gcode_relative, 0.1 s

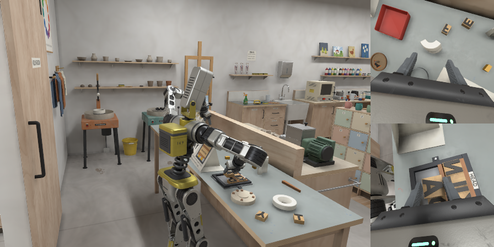R 265 -158 71, 16 67 -73, 97 -25 -1, 49. L 532 415 255, 48 19 -86, -5 -97 -25, 70. Base. Camera -835 -1272 745, 54 81 -23, 83 -55 2

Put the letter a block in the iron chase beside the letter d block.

T1 G91 G1 X-0.5 Y0.4 Z-0.1 A0.0 B-0.2 C0.3 S39.4
